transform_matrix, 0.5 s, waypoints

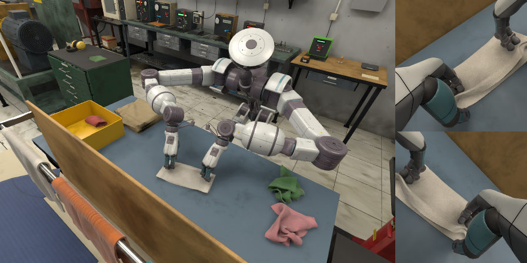R 750 -69 28, -9 -4 -100, 90 43 -10, 40, tips 21 30 153, 29 90 154, 5 91 154. L 689 121 28, -9 -1 -100, -99 -14 9, 41, tips 21 -30 153, 30 -91 154, 5 -91 154. Base. Camera 1312 462 825, -65 -45 -61, -60 80 5
right matrix: -0.433 0.896 -0.092 0.750 0.901 0.432 -0.038 -0.069 0.006 -0.099 -0.995 0.028; gripper: 0.040; thumb: 0.021 0.030 0.153; index: 0.029 0.090 0.154; middle: 0.005 0.091 0.154
left matrix: 0.141 -0.986 -0.092 0.689 -0.990 -0.140 -0.013 0.121 0.000 0.093 -0.996 0.028; gripper: 0.041; thumb: 0.021 -0.030 0.153; index: 0.030 -0.091 0.154; middle: 0.005 -0.091 0.154
base: 0.000 0.000 0.000

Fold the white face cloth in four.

right matrix: -0.433 0.897 -0.091 0.748 0.901 0.432 -0.037 -0.070 0.006 -0.098 -0.995 0.027; gripper: 0.053; thumb: 0.021 0.023 0.153; index: 0.030 0.096 0.154; middle: 0.006 0.098 0.155
left matrix: 0.141 -0.986 -0.091 0.687 -0.990 -0.140 -0.013 0.121 0.000 0.092 -0.996 0.025; gripper: 0.054; thumb: 0.021 -0.023 0.153; index: 0.030 -0.095 0.155; middle: 0.006 -0.098 0.155
